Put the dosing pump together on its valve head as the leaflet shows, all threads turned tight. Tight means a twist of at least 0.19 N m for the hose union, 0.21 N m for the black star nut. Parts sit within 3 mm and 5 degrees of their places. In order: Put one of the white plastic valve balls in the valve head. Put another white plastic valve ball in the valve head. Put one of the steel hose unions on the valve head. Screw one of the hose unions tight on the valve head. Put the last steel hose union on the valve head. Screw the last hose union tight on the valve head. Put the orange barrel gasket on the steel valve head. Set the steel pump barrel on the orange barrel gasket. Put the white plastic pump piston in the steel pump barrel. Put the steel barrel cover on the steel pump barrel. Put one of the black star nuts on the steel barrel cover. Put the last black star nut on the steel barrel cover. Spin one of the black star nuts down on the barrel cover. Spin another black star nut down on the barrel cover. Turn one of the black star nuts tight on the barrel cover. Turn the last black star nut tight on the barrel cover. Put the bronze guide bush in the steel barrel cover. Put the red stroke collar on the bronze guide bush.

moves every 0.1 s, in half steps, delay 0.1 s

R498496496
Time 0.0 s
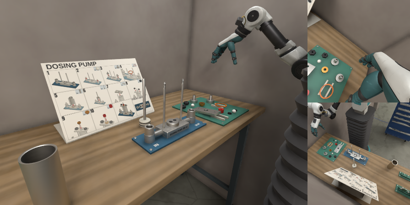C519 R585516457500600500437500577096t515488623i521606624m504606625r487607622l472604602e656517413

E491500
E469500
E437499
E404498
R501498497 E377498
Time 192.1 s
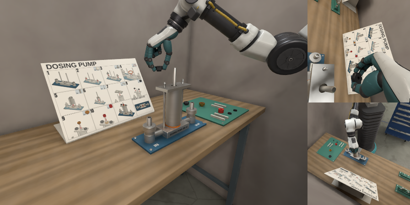C519 R498514394501598520401503490023t515528624i524566626m507566626r490543556l478542550e586503361

R522506432499474504500
R529522450499478504500t501511497i499494498
R528530472499486501500t501513497i499493498m499494498
R518526487499492501500t501511497i499494498
R508514494t501509498i499496499m500495498
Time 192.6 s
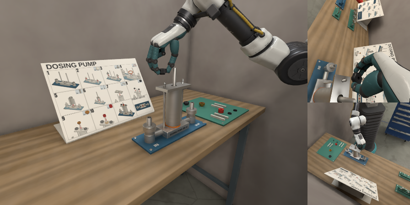C519 R501515379494598519405500470023t515528624i524565625m507566626r490543556l478542550e591509357

hold
R503496497t500509498
hold
R503498497
R503506497497502500500
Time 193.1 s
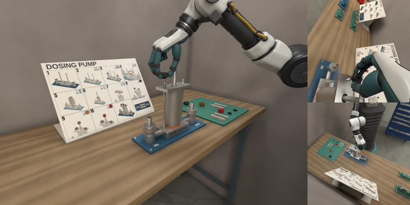C519 R503519378493598519405500468022t515528624i524565625m506566625r490543556l478542550e593511358

R504514496496502499500
R506518497496500499500
R503518497
R503518497
R503516497500502500500
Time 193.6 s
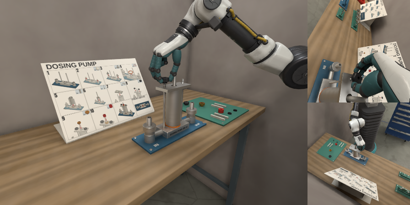C519 R503523378494599516405499468022t515528624i524565625m506566625r490543556l478542550e595512358

R503508497500512500500
R500500497501526501500
R499496496501550501500
R499496496500574500500
R497498497500594500500
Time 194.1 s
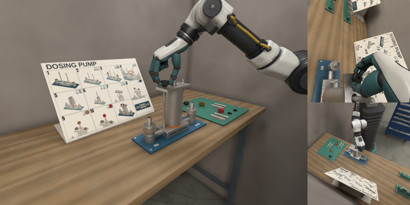C519 R503525378498599517400499492022t515528624i524565625m506566625r490543556l478542550e595514353

R499498499501604499500t501510498i499495499m500494498
R499496499501610499500t501511497m500493498
R499496499501606499500t501513496i499494498
R499496499503568500500t501512497m499492497
R501496499503528500500
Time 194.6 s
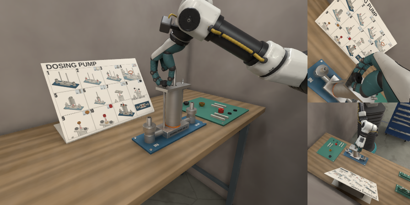C519 R503525378512599512429500571022t514529624i524565625m507567626r490543556l478542550e584512334

Rt502510497i499496499m500493497
Rt502508498m500494498
Rt501509498
Rt500505499i499498499m500497499
Rt499500500i500499500m499500500
Rt500498500i500502500m500502500
Rt500496500i500504500m500504500
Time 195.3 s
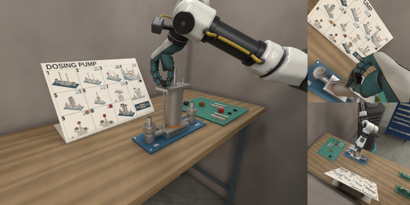C519 R503525378512598512433499575023t515528624i524565625m506567626r490543556l478542550e582511332

R503484497t500491500i500509500m500508500r500499502l500499501
R503464497t500493500i499509500m500506500r500496504l501498505
R500450503500502500500i499505500r500499505l500499504
R494452511499502501500i499501500r500499503l501498504
R489458537497504503500i500499500r500501504l500499504
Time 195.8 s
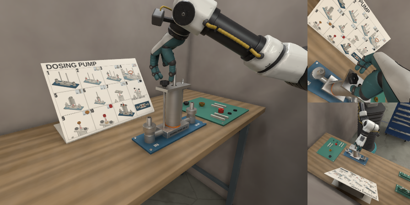C519 R503520378512598512434499575040t515520624i524575625m506574626r490541559l478540554e580509333

R485462567494506503500l501499504
R489472593493510507500r500501503
R503490607492510509500r500500502
R523512610492508511500l500500501
R539530612492506511500r500499501
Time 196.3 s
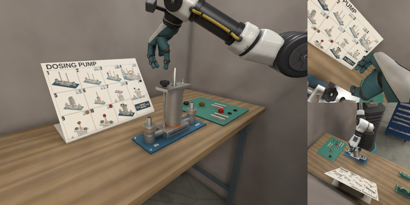C519 R500514396509599506438501579040t515519624i524574625m506575626r490542564l479539559e577502347

R551546604493504510500r500499501
R560554599493504510500
R564560592496502510500
R567564589496502510500
R570568586496500507500
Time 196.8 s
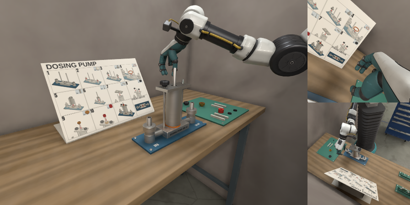C519 R512526422501600500441501581040t515519624i524574625m506575626r490541566l479539559e594504368

R570568583496500507500
R571570582497498506500
R571570582497498506500
R568568579497500506500
R567570575497500506500
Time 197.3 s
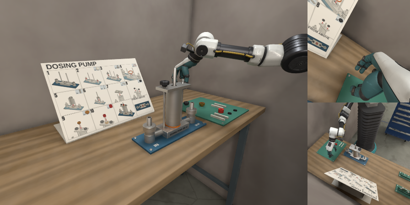C519 R529544443496600496441501580040t515519624i524574625m506575626r490540566l479539559e614503382

R557562562
R541548544500498503500
R521528524
R509510508501500501500
hold
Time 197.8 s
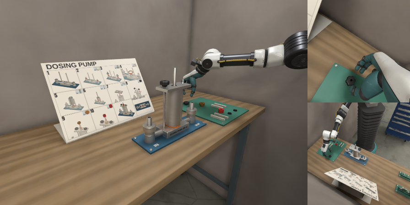C519 R541559458493600494440500580040t515519624i524574625m506575626r490540566l479539559e618501386

hold
R499516499
R497536500
R496548499
R497542497
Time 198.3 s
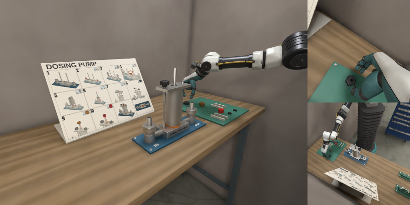C519 R541563459492600494440500580040t515519624i524574625m506575626r490540566l479539559e615501384

R500532494
R501522496
hold
R503500497
hold
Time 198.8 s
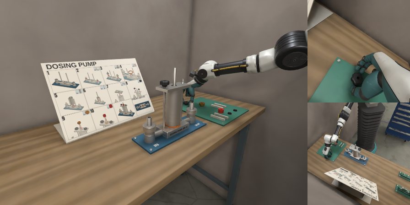C519 R540571459492600494440500580040t515519624i524574625m506575626r490540566l479539559e608501381

hold
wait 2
R503494494
hold
R504494496
hold
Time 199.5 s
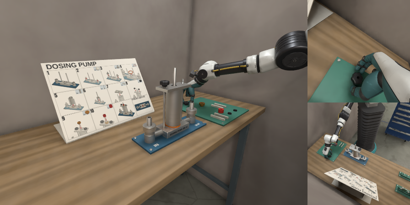C519 R540571459492600494440500580040t515519624i524574625m506575626r490540566l479539559e608501381

hold
hold
Rt500512500i500488500m500488500
hold
Rt500512500i500488500m500487500
Rt501502499i499499499m500499499
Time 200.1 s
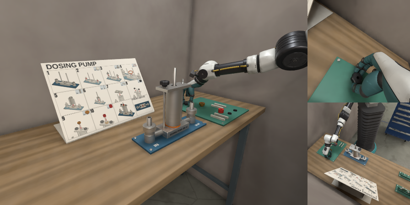C519 R541571459492600494440500580024t515526625i524566626m506566626r490540566l479539559e608501381

Rt501508498i499498499m500498498r500500499l500500498
Rt501513496i499497498m500497497r500500497l501500497
R500486494i499495498m500495497
R500470492t501513496i499492498m500493497r500500497l501501497
R496450484500494500500t501512497r500500497
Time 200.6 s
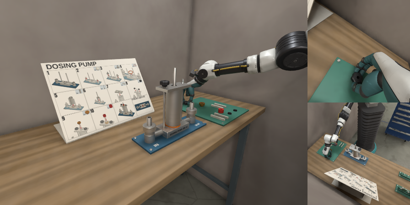C519 R540570458492600494440500580023t515528624i524566625m506566625r490540563l479539557e609501381

R486434469499486499500m500493498l500500498
R473418453497478500500t501513497r500500497l500500498
R466404441499470499500
R466396432499464499500r500501497l500501498
R466394427499462499500
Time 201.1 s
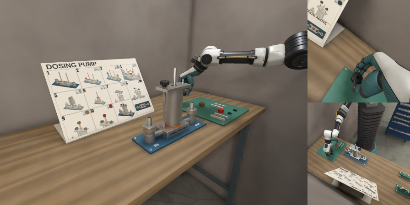C519 R535552449494600493428501569023t515527624i524565625m506565625r490540559l479540553e619501385

R469396421497460497500
R470400417499458499500r499501498l500501499
R473406411499458499500
R476414403497460500500
R478424394499460501500
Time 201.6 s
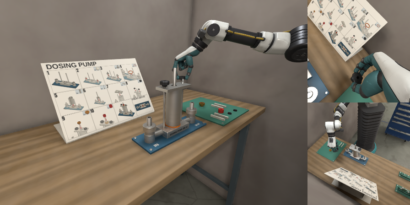C519 R527529429499600491409503540023t515527624i524565625m506565625r490542556l478541551e622496391

R481438386500462503500
R483456381500466503500
R484472383499472501500
R487488397499478501500
R491500426499486501500
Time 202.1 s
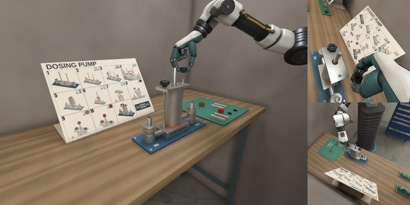C519 R523517401500600491401501513023t515527624i524565625m506565625r490542556l478541551e620498388

R496506456499492501500
hold
R500500494
hold
hold
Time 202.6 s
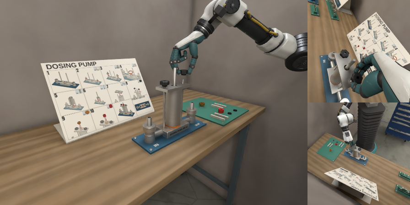C519 R521518393499600490400500508023t515527624i524565625m506565625r490542556l478541551e618503384

hold
hold
hold
R499498499
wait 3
R501506499499500501500
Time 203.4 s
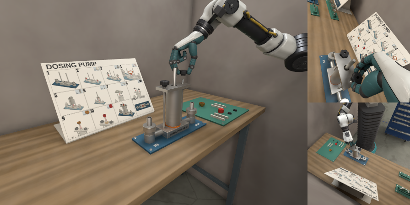C519 R521519393499600490400500508023t515527624i524565625m506565625r490542556l478541551e618503384

R501516499496500501500
R503520500t500514496i499494498m500495498r500501500
R501518499
R500518497
R500516497500502500500
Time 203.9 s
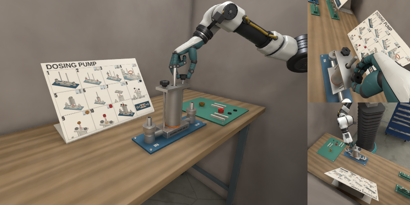C519 R521523394499599488400500508023t514528624i524565625m506566625r490543556l478541551e619504383

R500510497500512500500
R501502496500526500500
R501496496500550500500
R501496499500574500500
R501496499500594500500
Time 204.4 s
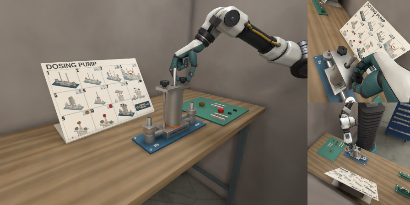C519 R521525393496599488405500532023t513528624i524565625m506566625r490543556l478541551e619508379

R503496497500604500500
R501498496500612500500
R501498496501616499500t503513497i499493499m499493499
R503496494501618499500
R503496494500612497500
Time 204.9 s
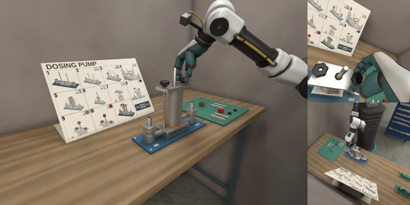C519 R521525394488599495468500595023t514528624i524565625m506566626r490543556l478541551e604519354

R501498496501576499500
R501498496501534499500
hold
hold
Rt502510497i499494498m500494498
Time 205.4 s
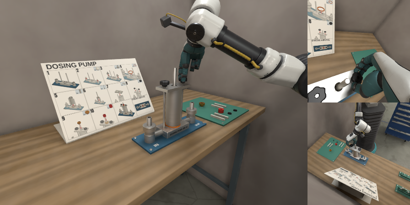C519 R521525394487599502512500599023t515528624i524565626m506566626r490543556l478541551e591515344

Rt500504499i500498499m500498499
Rt500499500i500501500m500501500
R501494496t500497500i500503500m500503500
R501484496t500495500i500505500m500505500
R501472499t500494500i499507499m500507499r500499504l500499503
R501466499t500496500i499504500m500504499
R503468500r500497504l501497504
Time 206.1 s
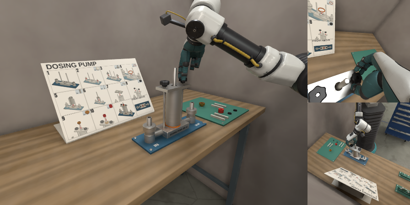C519 R521523393488599501512500599033t515523624i524571625m506571626r490542557l478541552e590515344

R503478497i500499500m500499500r500499505l501499504
Rr500499505l501499504
Rr500501503
Rr500500502l500500502
hold
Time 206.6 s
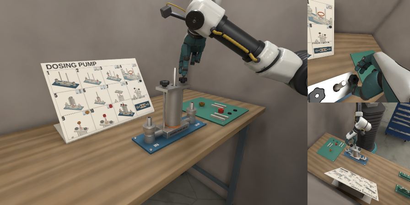C519 R521519393488599501512500599036t514521624i524572625m506572625r490540565l479539559e589513344

Rt505502501i500504501m501501500
Rt528515498i501520500m501513503r500498505l500500502
Rt548536486i503549489m500540501r498508534l500499513
R501496499t547554469i503558477m499558492r494550554l493522540
Rt521562457i502546474m498559479r492595532l482565537
Rt493551461i500520486m498536481r494595497l482578513
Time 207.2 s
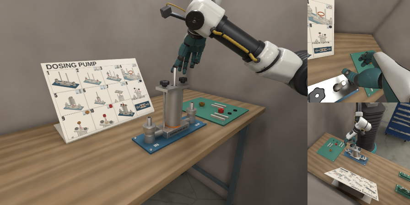C519 R521519393488599501512500599047t563553612i526618617m506611627r488549602l479539578e589513344

Rt485530477i500509491r499557477l487560486
Rt489511493i500502498m499502498l497524485
Rt497497506i501494505m500474515r501493505l499506495
Rt493488514i502486513m500420511r503447520l501483511
Rt485482517i502475519m501399471r506405494l511438511
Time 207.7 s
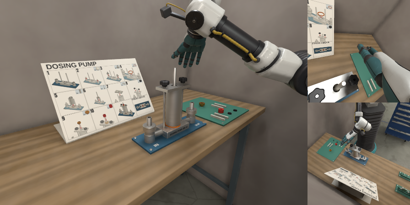C519 R521519394488599501512500599023t558602576i527639601m504641613r483639604l460620588e589513345

Rt477480515i502480513m501426444r507410452l518420479
Rt482489505m501472450r500453437l514441457
Rt490493503i500492504m500497479r500491462l509479460
Rt498498500m500500493r501500491
Rt500497501m500501495r501500498l501501495
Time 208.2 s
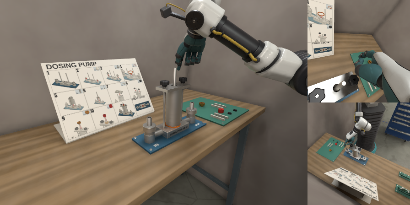C519 R521519393488599501512500599000t533581594i530614620m505539569r489537563l477536563e589513345

R499488493500496500500t500498500r501500498
R493472482501492499500t500498499m500501497r500501497l501500498
R480460460501484496500t499499500l500500498
R460456435503474494500r500501498
R450468414503470492500r500500499l500500498
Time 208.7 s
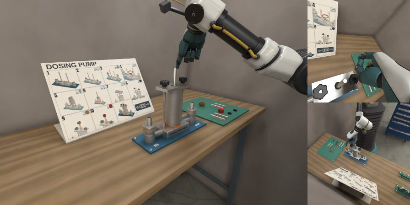C519 R519515390489599501506500600000t533578594i529610622m505540564r490537560l478537557e586512342

R452486401500470489500l500500498
R468510398497476489500
R493530400493484490500
R512540417493492493500
R520540441494498494500
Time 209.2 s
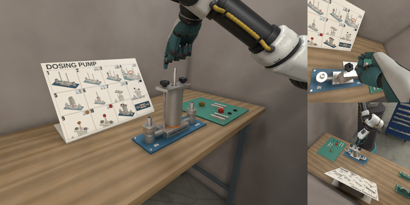C519 R510515367498600498484501599000t532578595i529610622m505540564r490538559l478537554e580509323

R517538466
R510538484
R494530494
R475514500
R465502504
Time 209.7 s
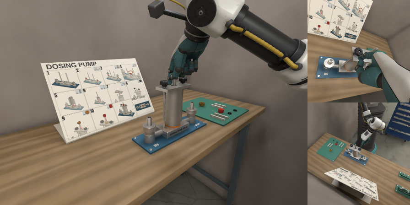C519 R513525359500600496484504599000t532578595i529610622m505540564r490538559l478537554e584513316

R466496511i500501499
R475496520i501502499
R485496527500500500500i501505498
R494496531i501505498
R507496533i500506498
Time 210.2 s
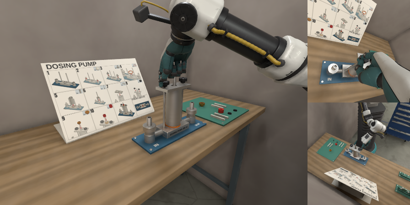C519 R505526362501600495483505599000t532578595i529604623m505540564r490538559l478537554e580509320

R520496528i499507497
R531496520i498508497
R535496507i497505498
R534494494i496502499
R530496481i496501500
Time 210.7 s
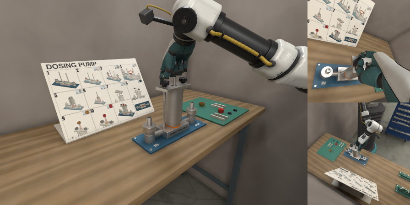C519 R509526368500600495483505598000t532578595i531615619m505540564r490538559l478537554e582511324

R520498472i496496502
R510498467i497494503
R497498466i499492504
R486498469i500491504
R474498475i504493503
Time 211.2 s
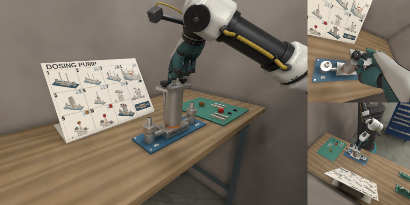C519 R513526363501600496485504599000t532578595i524617618m505540564r490538559l478537554e584513320

R469498486i507492503
R466498500i509495502
R469498514i508500500
R479498527i504501500
R493496533i503504499
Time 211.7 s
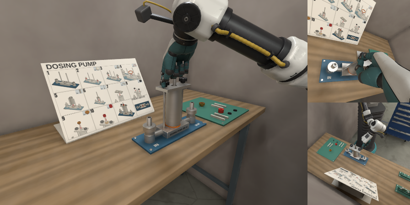C519 R506526360501600496484505599000t532578595i528602624m505540564r490538559l478537554e580510319

R507496533i502505499
R520496525
R528496517i498507498
R534496508i496506498
R537494497i494505498
